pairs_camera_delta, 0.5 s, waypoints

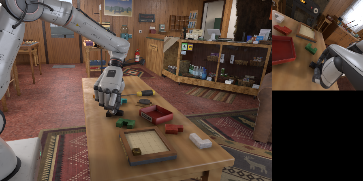R -91 94 836, -3 95 31, -21 29 -93, 4, tips 24 47 155, 25 84 157, 9 62 100, -14 58 89, -30 56 80. Base. Camera 361, 3 -95 -31

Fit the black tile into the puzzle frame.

position x=+21 y=-23 z=-61 rotation rx=+5.3 ry=-2.1 rz=-11.7 grip=-4 thumb thumb_x=+1 thumb_y=+9 thumb_z=-4 index index_x=+2 index_y=-8 index_z=-4 middle middle_x=+0 middle_y=+0 middle_z=-4 ring ring_x=+0 ring_y=+1 ring_z=-4 little little_x=+0 little_y=+1 little_z=-2 | base forward=+0 left=+0 turn_left=+0.0
